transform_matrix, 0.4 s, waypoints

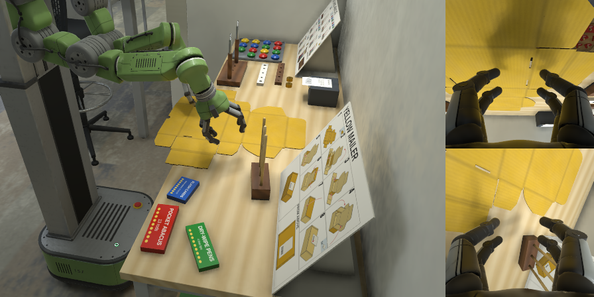R 637 -201 961, 36 25 -90, 85 31 43, 66, tips 19 -41 147, 18 41 147, -18 40 147, -18 -41 147. L 483 96 909, 43 0 -90, 0 100 0, 66, tips 18 41 147, 18 -41 147, -18 -40 147, -18 40 147. Base. Camera 800 -1158 1583, -15 80 -58, 98 19 2
right matrix: -0.383 0.850 0.362 0.637 0.918 0.307 0.250 -0.201 0.101 0.428 -0.898 0.961; gripper: 0.066; thumb: 0.019 -0.041 0.147; index: 0.018 0.041 0.147; middle: -0.018 0.040 0.147; ring: -0.018 -0.041 0.147
left matrix: -0.901 -0.003 0.434 0.483 -0.001 1.000 0.004 0.096 -0.434 0.003 -0.901 0.909; gripper: 0.066; thumb: 0.018 0.041 0.147; index: 0.018 -0.041 0.147; middle: -0.018 -0.040 0.147; ring: -0.018 0.040 0.147
base: 0.000 0.000 0.000

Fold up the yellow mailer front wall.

right matrix: 0.142 0.908 0.394 0.657 0.883 -0.296 0.365 -0.197 0.448 0.296 -0.844 0.966; gripper: 0.067; index: 0.018 0.042 0.147; middle: -0.018 0.041 0.147
left matrix: -0.884 0.001 0.468 0.432 0.003 1.000 0.003 0.045 -0.468 0.004 -0.884 0.889; middle: -0.018 -0.041 0.147; ring: -0.018 0.041 0.147
